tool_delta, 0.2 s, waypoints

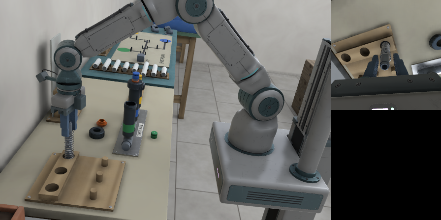R -219 530 887, 1 100 -1, 26 0 97, 34. Camera 1469, 5 44 90, 99 -12 0

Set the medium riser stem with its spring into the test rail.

R501499488
